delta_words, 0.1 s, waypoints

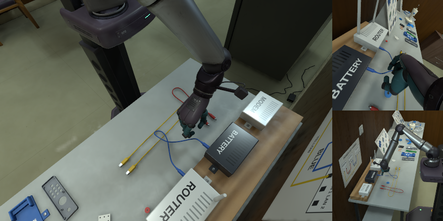R 63 525 242, 12 98 -14, -75 0 -67, 10, tips 17 29 106, 18 64 107, 7 44 74, -10 41 66, -22 39 59. Base. Camera 621, -6 85 53, 100 7 0

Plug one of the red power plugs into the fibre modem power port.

R right 30 down 2 away 57 ccw 2 open 1t500499500i500500500m500500500r500500499l500500500 B500500500
